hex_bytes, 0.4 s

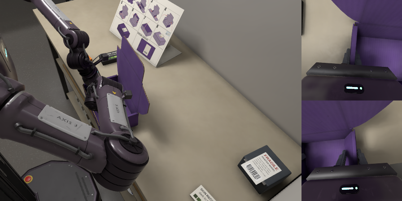R -66 779 561, 35 90 25, 43 8 -90, 34. L -160 802 753, 38 90 19, 43 0 -90, 9. Base. Camera 1665, 4 76 65, 100 -6 0

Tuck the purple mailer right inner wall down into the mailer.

7E788983071683C79CDFA8027FA804800800800EDA8007FF801
